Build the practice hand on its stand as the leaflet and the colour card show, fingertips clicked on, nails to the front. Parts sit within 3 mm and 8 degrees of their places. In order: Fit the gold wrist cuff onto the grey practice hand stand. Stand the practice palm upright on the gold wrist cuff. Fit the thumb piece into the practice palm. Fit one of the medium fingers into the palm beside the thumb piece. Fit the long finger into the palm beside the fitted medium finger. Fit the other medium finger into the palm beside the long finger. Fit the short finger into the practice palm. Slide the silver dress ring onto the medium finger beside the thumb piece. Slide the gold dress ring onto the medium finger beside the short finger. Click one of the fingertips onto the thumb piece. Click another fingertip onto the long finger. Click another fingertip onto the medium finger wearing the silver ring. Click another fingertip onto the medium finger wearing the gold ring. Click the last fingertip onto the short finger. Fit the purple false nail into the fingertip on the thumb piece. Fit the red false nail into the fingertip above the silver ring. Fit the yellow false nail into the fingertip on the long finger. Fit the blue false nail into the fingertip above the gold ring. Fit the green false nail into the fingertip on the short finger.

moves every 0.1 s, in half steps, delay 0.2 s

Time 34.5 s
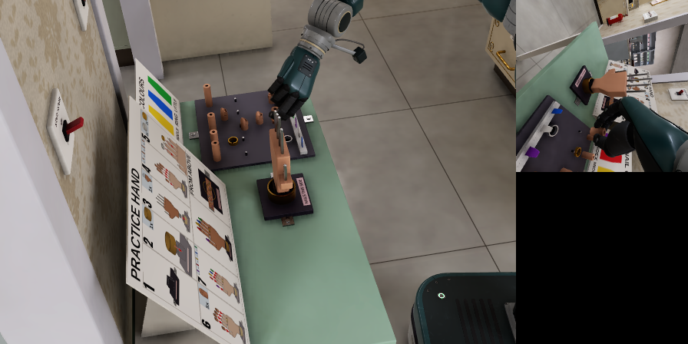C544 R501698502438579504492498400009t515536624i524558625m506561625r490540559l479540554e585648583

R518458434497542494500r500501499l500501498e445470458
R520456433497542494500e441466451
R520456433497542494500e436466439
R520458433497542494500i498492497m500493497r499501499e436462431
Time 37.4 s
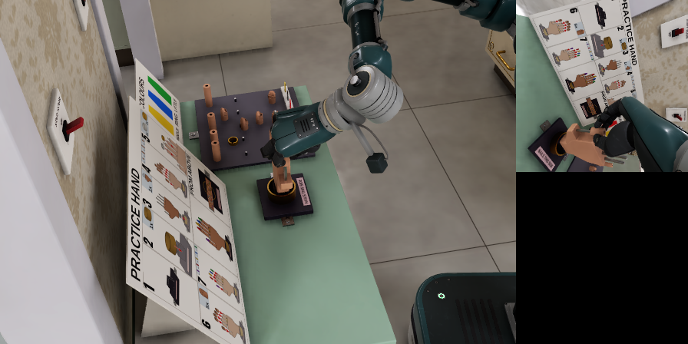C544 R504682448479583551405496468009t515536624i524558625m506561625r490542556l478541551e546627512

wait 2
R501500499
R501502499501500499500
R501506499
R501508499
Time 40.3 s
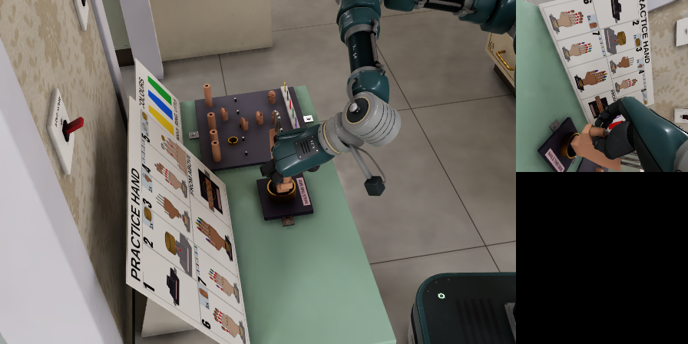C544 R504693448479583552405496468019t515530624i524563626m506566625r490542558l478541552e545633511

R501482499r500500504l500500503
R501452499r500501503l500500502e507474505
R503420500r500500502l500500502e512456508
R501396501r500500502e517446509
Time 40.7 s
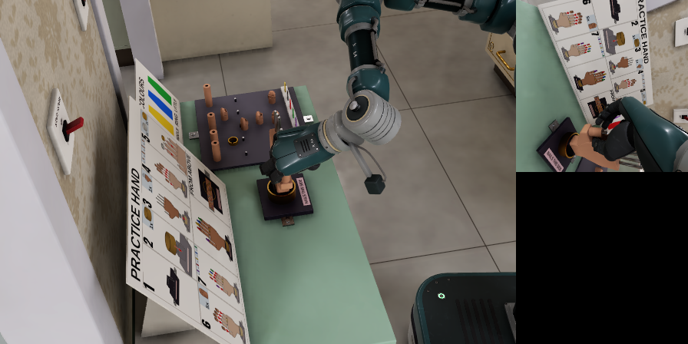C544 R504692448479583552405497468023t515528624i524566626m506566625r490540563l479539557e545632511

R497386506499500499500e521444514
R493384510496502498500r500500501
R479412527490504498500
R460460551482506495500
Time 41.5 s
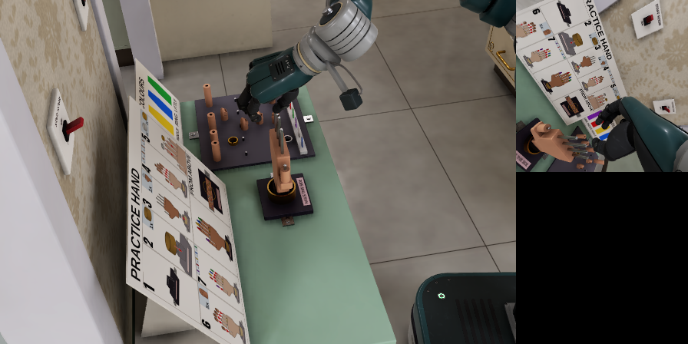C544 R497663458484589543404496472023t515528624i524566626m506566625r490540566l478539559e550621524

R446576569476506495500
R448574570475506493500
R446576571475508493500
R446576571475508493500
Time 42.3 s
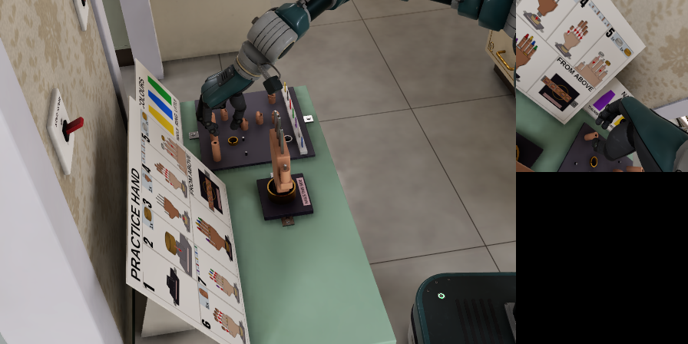C544 R472696488497600508401498483023t515528624i524566626m506566625r490540566l478539559e553646550

R489544515494502500500
R500520503
hold
hold
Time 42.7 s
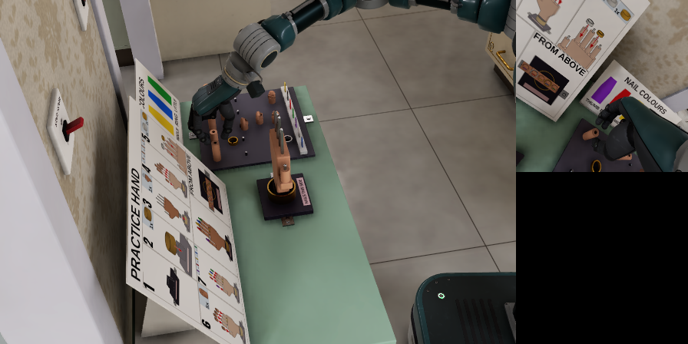C544 R467707495499600499401499486023t515528624i524566626m506566625r490540566l478539559e554653553

hold
R500510497
R500520497
R502526496
R502520496
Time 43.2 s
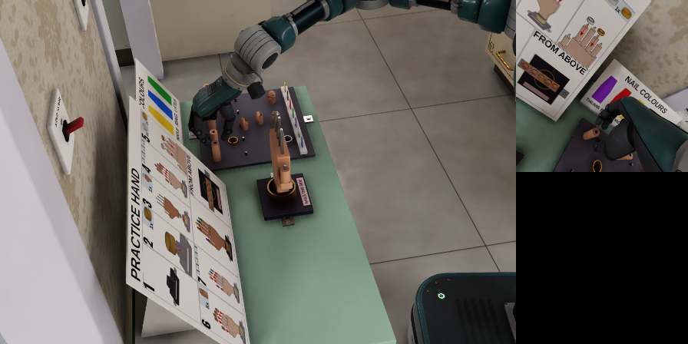C544 R467708495499600499401499486023t515528624i524566626m506566625r490540566l478539559e554654553

R503512497
hold
hold
hold
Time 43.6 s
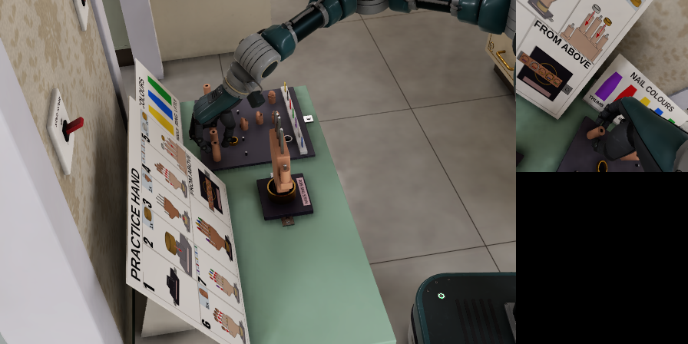C544 R467713495499600499401499486023t515528624i524566626m506566625r490540566l478539559e554657552

hold
hold
R500496497
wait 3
Rt500505500i500494500m500495500
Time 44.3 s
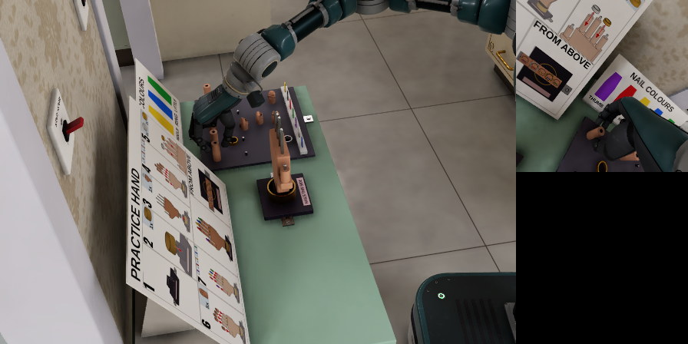C544 R467712495499600499401499486023t515528624i524566626m506566625r490540566l478539559e554656552

hold
Rt500505500i500494500m500495500
Rt500505500i500494500m500495500
Rt500505500i500494500m500495500
Rt500500499i500499499m500497500
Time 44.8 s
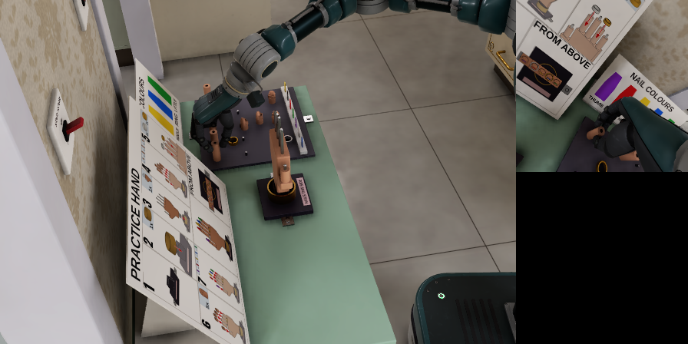C544 R467712495499600499401499486013t515533625i524560626m506561625r490540566l478539559e554656552

Rt501507498i499496498m500498499r500500499
Rt502513496i498494498m500496498r500500497l501500498
Rt502517495i498492498m500495497
Ri498492497m500494497r500500497l501500497
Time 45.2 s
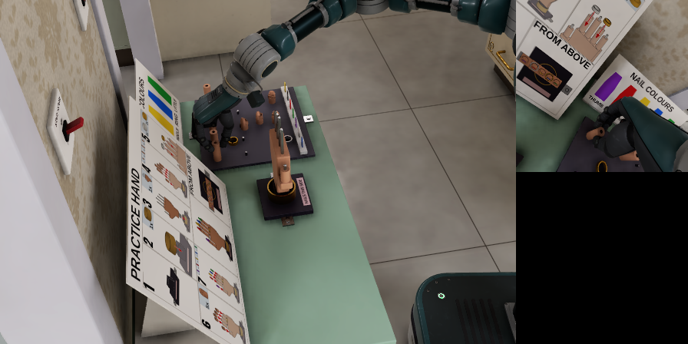C544 R467712495499600499401499486010t515533625i524558626m506559626r490540566l478539559e554656552

R503482497i499491497m499493497r500500497
R504452496l500500498
R512420489r500500497l500500498
R524404476e499452499
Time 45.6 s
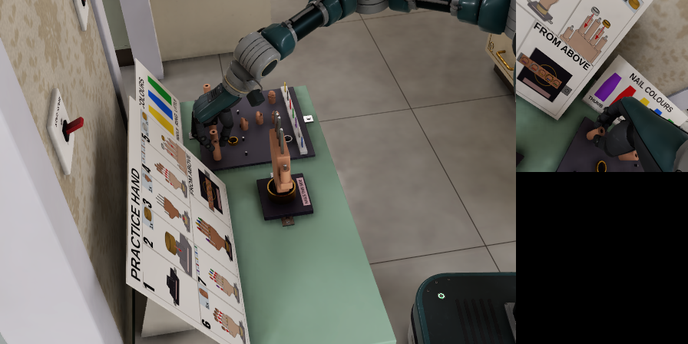C544 R467710495499600499401499486008t514535624i524557626m506559625r490540562l479540556e554656552

R536400462r500501497l500501498e501448499
R546404450e500450494
R553414443t504514495i497492497r500501498l500501498e499454487
R553410440
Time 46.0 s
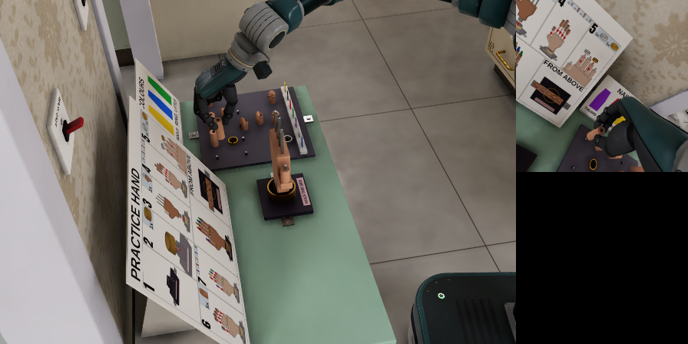C544 R472692489499600499401499486007t513535624i525557626m505558625r490541559l479540554e555647553

R555414441r500501498l500501498
R555412441
R556416440
R558416439t504514496r499501499
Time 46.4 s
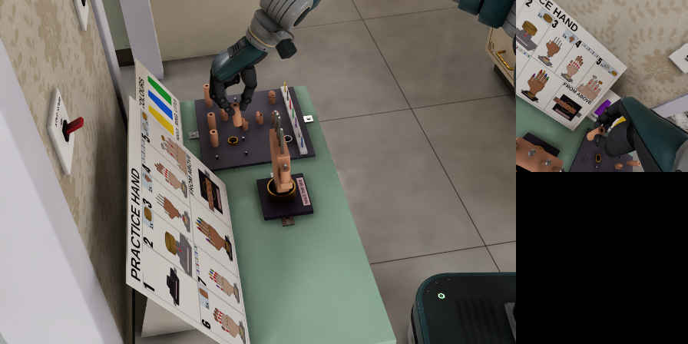C544 R483674478499600499401499486007t514536624i524557626m505558625r490542557l478541551e554637550

R562430435e497452464
R568448426e496456460
R562478432e493472463
R545510451
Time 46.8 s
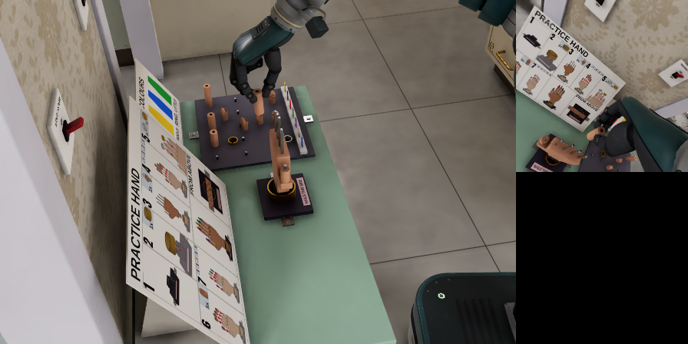C544 R495658465499600499401499486007t514535624i524557626m505558625r490542556l478542551e554628544

R525524474
R510518491
hold
hold
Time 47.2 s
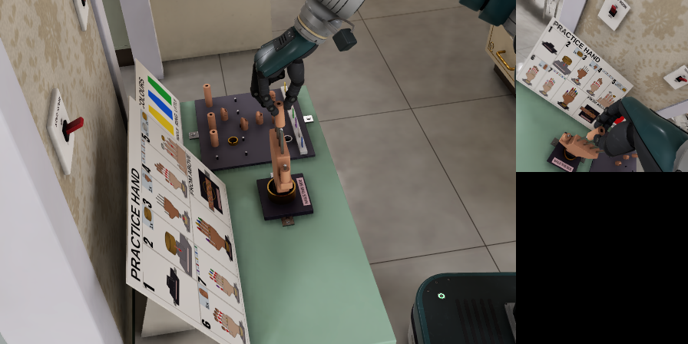C544 R502659457499600499401499486007t514535624i524557626m505558625r490542556l478542551e553625538

R503498497
R504500499499500501500
R504504499494500505500
R504506499493500507500
R504506499
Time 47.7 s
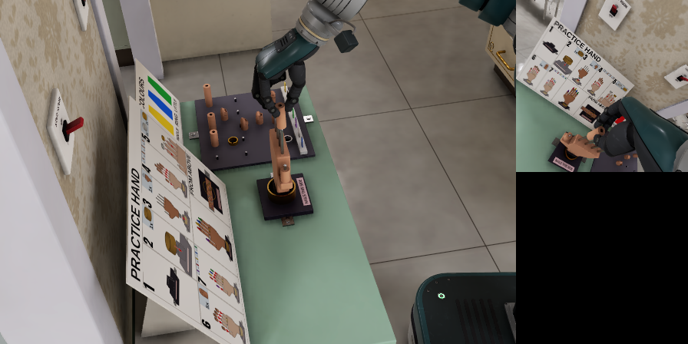C544 R503660456499600498401498485007t514535624i524557626m505558625r490542556l478542551e552625539

R503506497
R503506497
R503506497
hold
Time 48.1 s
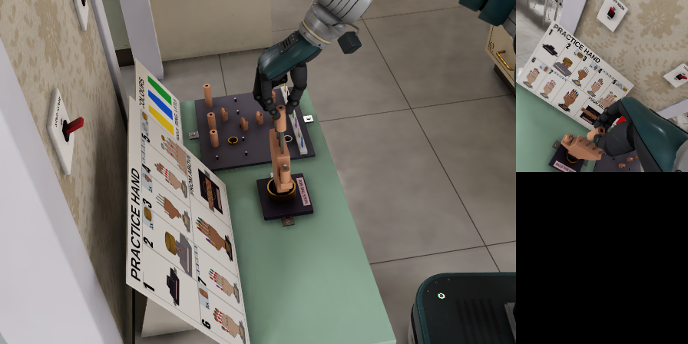C544 R503661456496600496401495486007t514535624i524557626m505558625r490542556l478542551e553627541

hold
hold
R503516497
R503536497
R501548499
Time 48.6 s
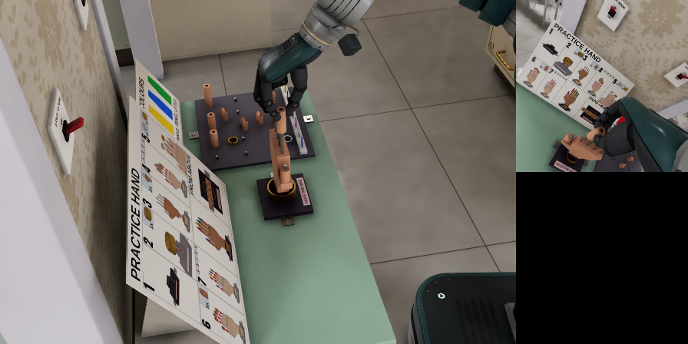C544 R503662456496600496401495486007t514535624i524557626m505558625r490542556l478542551e553627541

R501548499
R503544497
R501536499501500501500i498490496r500501500e498512504
R501522499
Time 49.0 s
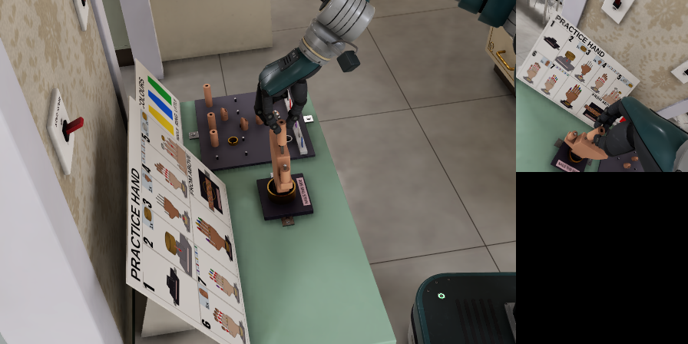C544 R503671456496600496401496486007t514535624i524557626m505558625r490542556l478542551e552632542

hold
hold
hold
Rt502507498i499495498m500497498
